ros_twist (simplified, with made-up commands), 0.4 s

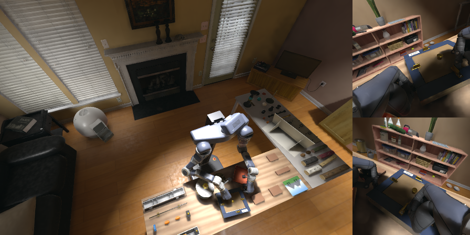R 433 -80 68, -1 39 -92, 100 2 0, 0, tips 21 44 80, 17 47 124, 6 43 75, -10 41 66, -22 39 60. L 457 70 43, -6 -38 -92, -99 16 0, 0, tips 21 -44 80, 17 -48 125, 6 -43 74, -10 -40 66, -22 -38 60. Base. Camera 504 -576 1587, -58 19 -79, 35 93 -3

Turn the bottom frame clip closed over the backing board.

right_twist: {linear: {x: 0.004, y: 0.019, z: -0.003}, angular: {x: 0.00, y: 0.00, z: 0.00}}
right_gripper: {position: 0.000}
right_thumb: {thumb_x: 0.000, thumb_y: 0.000, thumb_z: 0.000}
right_index: {index_x: 0.000, index_y: 0.000, index_z: 0.000}
right_middle: {middle_x: 0.000, middle_y: 0.000, middle_z: 0.000}
right_ring: {ring_x: 0.000, ring_y: 0.000, ring_z: 0.000}
right_little: {little_x: 0.000, little_y: 0.000, little_z: 0.000}
left_twist: {linear: {x: -0.004, y: -0.016, z: -0.001}, angular: {x: 0.00, y: 0.00, z: 0.00}}
left_gripper: {position: 0.000}
left_thumb: {thumb_x: 0.000, thumb_y: 0.000, thumb_z: 0.000}
left_index: {index_x: 0.000, index_y: 0.004, index_z: -0.001}
left_middle: {middle_x: 0.000, middle_y: 0.000, middle_z: 0.000}
left_ring: {ring_x: 0.000, ring_y: 0.000, ring_z: 0.000}
left_little: {little_x: 0.000, little_y: 0.000, little_z: 0.000}
cmd_vel: {linear: {x: 0.000, y: 0.000}, angular: {z: 0.000}}
